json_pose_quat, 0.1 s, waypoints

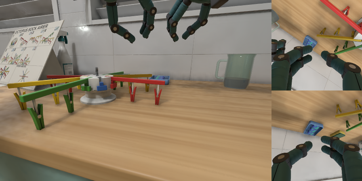R 589 -132 1074, 68 13 -72, -22 98 -3, 18, tips 0 -18 146, 12 17 147, -12 17 147. L 538 -3 1066, 61 -31 -73, -7 90 -44, 18, tips 0 18 146, 12 -17 146, -12 -17 147. Base. Head 0 14. Camera 195 1 1002, 97 0 -25, 0 -100 0
{"right": {"position": [0.589, -0.132, 1.074], "rotation": [0.371, -0.107, 0.922, 0.026], "gripper": 0.018, "thumb": [0.000, -0.018, 0.146], "index": [0.012, 0.017, 0.147], "middle": [-0.012, 0.017, 0.147]}, "left": {"position": [0.538, -0.003, 1.066], "rotation": [0.309, -0.105, 0.923, -0.203], "gripper": 0.018, "thumb": [0.000, 0.018, 0.146], "index": [0.012, -0.017, 0.146], "middle": [-0.012, -0.017, 0.147]}, "base": [0.000, 0.000, 0.000], "head": [0.000, 0.250]}

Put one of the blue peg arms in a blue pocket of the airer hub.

{"right": {"position": [0.588, -0.132, 1.074], "rotation": [0.368, -0.104, 0.924, 0.029], "middle": [-0.012, 0.018, 0.147]}, "left": {"position": [0.539, -0.003, 1.066], "rotation": [0.312, -0.104, 0.923, -0.200], "index": [0.012, -0.018, 0.146]}, "base": [-0.012, -0.061, -0.161], "head": [0.006, 0.247]}
